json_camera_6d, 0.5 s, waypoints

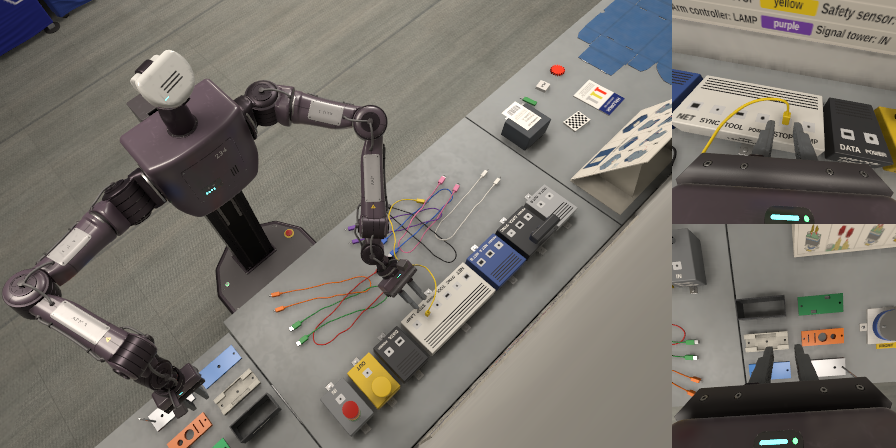R -355 453 1195, 26 59 76, -74 63 -24, 30. L 244 228 1379, 67 72 19, -66 69 -29, 26. Base. Camera 1438, -10 -46 -88
{"right": {"position": [-0.355, 0.453, 1.195], "rotation": [0.619, 0.499, -0.606, -0.740, 0.630, -0.237], "gripper": 0.030}, "left": {"position": [0.244, 0.228, 1.379], "rotation": [0.342, -0.071, -0.937, -0.662, 0.690, -0.294], "gripper": 0.026}, "base": [0.000, 0.000, 0.000]}

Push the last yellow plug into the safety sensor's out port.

{"right": {"position": [-0.355, 0.453, 1.195], "rotation": [0.620, 0.499, -0.606, -0.740, 0.629, -0.238], "gripper": 0.030}, "left": {"position": [0.236, 0.165, 1.387], "rotation": [0.626, -0.314, -0.714, -0.197, 0.822, -0.534], "gripper": 0.026}, "base": [0.000, 0.000, 0.000]}
